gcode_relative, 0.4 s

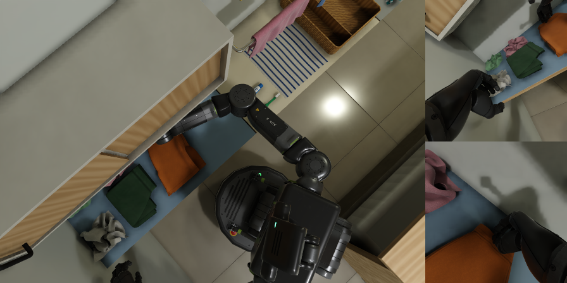R 650 -136 18, -8 3 -100, 93 -36 -9, 0, tips 15 48 120, 20 59 125, 4 56 124, -13 53 122, -28 55 109. L 448 360 153, 13 -5 -99, -93 34 -14, 30, tips 15 -25 124, 21 -69 125, 4 -69 125, -12 -70 122, -27 -72 109. Base. Camera 339 -58 1179, 5 -11 -99, -90 -43 0

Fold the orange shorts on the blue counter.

T1 G91 G1 X-2.5 Y1.3 Z14.4 A-1.1 B-2.6 C0.1 S0.0
T1 M100 (thumb) 0.6 2.1 -0.4
T1 M100 (index) 0.3 -1.0 0.0
T1 M100 (middle) -0.2 -1.1 -0.2
T1 M100 (little) 0.9 -0.9 0.0
T2 G91 G1 X0.0 Y0.0 Z0.0 A0.0 B0.0 C0.0 S29.4
